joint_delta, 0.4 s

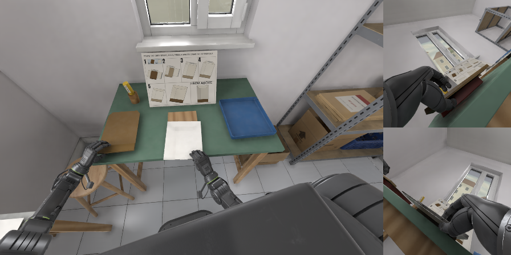R joints -25 10 -17 94 6 36 -4, 400 -105 18, 87 26 -41, 39 12 91, 6, tips 13 28 104, 17 46 105, 3 47 106, -11 45 102, -23 42 91. L joints 22 36 -33 43 -10 67 48, 547 277 30, 61 -64 -47, -32 34 -88, 25, tips 13 -21 104, 18 -58 106, 4 -58 105, -11 -58 102, -23 -60 92. Torso joints 731. Base. Camera 122 -19 633, 57 -17 -80, -28 -96 0

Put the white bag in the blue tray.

R467513509614504419498494t500514496i500493497m500492497r501497499l500500500 L395551533638529456480500t500500500i500500500m500500500r500500500l500500500 B500500500
